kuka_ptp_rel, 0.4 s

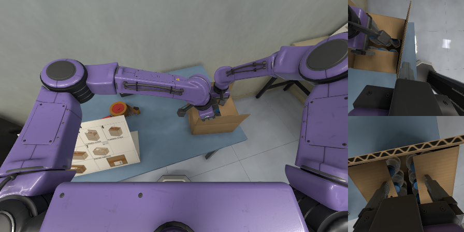R joints 119 16 20 87 -28 -49 37, 549 -224 143, 0 -1 -100, 8 -100 1, 94. L joints 98 9 79 100 -70 -62 23, 395 -159 263, 4 -44 -90, -100 -8 0, 0. Torso joints 839. Base. Head 0 60. Camera 116 -1 758, 50 0 -87, 0 -100 0

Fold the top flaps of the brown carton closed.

R: PTP_REL {A1 -0.06, A2 -0.03, A3 -0.03, A4 0.01, A5 -0.05, A6 0.12, A7 0.00}
R: GRIP(94.0)
L: PTP_REL {A1 -3.23, A2 -0.77, A3 -1.95, A4 -5.23, A5 -0.92, A6 2.18, A7 -5.53}
